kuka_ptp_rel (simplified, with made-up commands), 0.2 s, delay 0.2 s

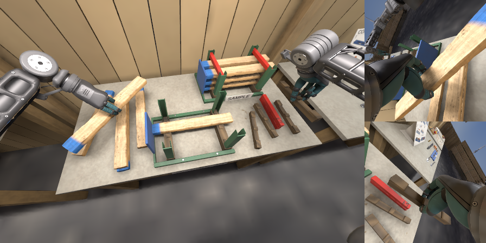R joints 122 68 -120 92 69 -114 99, 477 -548 214, -24 1 -97, 0 -100 0, 17, tips 15 30 124, 23 62 125, 6 62 125, -10 43 56. L joints 90 48 -83 75 126 -87 -108, 584 233 186, 29 -18 -94, 63 77 5, 50, tips 15 -12 124, 24 -77 126, 7 -77 126, -10 -43 55. Torso joints 320. Base. Head -10 60. Camera 225 -12 608, 49 -9 -87, -17 -98 0

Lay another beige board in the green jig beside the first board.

R: PTP_REL {A1 0.22, A2 -0.06, A3 0.08, A4 -0.09, A5 0.04, A6 -0.24, A7 -0.19}
R: GRIP(1.9)
L: PTP_REL {A1 2.00, A2 -3.63, A3 0.37, A4 1.55, A5 1.46, A6 -1.38, A7 0.71}
L: GRIP(35.2)
SET_torso({t1 -2.6})
